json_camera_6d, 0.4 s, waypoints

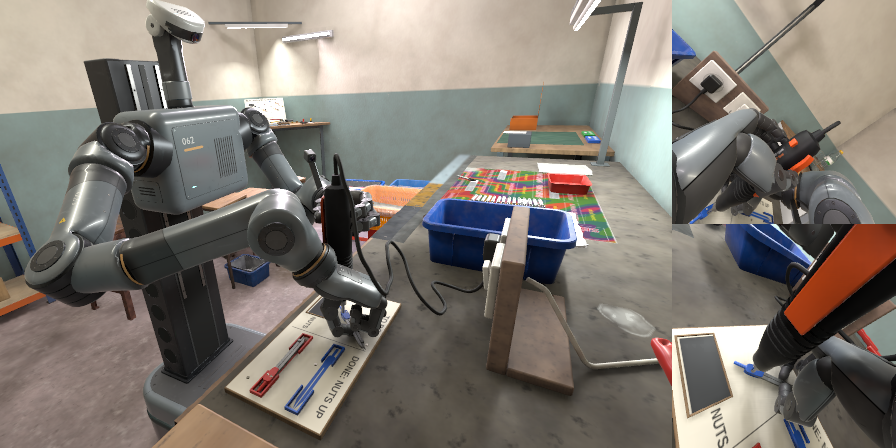R 34 172 534, 3 93 36, 99 -7 10, 0, tips 17 34 108, 24 53 109, 6 45 63, -13 39 58. L 2 -10 523, -30 33 -89, -95 -5 30, 37, tips 16 -22 124, 26 -75 125, 6 -75 124, -13 -38 60. Base. Camera 370, -5 -93 -37
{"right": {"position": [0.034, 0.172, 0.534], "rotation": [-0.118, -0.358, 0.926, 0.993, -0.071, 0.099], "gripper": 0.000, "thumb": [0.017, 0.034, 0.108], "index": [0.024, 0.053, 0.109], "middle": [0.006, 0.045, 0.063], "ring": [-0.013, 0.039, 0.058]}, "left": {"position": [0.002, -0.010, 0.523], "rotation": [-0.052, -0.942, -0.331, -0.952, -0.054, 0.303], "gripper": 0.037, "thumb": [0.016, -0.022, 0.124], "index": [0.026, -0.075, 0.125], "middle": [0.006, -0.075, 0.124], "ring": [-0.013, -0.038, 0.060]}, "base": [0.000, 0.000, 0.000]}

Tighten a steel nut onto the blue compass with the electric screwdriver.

{"right": {"position": [0.034, 0.172, 0.535], "rotation": [-0.118, -0.358, 0.926, 0.992, -0.072, 0.099], "gripper": 0.000, "thumb": [0.018, 0.042, 0.104], "index": [0.024, 0.046, 0.104], "middle": [0.006, 0.045, 0.063], "ring": [-0.013, 0.040, 0.058]}, "left": {"position": [0.001, -0.011, 0.522], "rotation": [-0.053, -0.943, -0.329, -0.951, -0.052, 0.304], "gripper": 0.022, "thumb": [0.022, -0.057, 0.111], "index": [0.024, -0.057, 0.120], "middle": [0.006, -0.058, 0.119], "ring": [-0.013, -0.038, 0.059]}, "base": [0.000, 0.000, 0.000]}
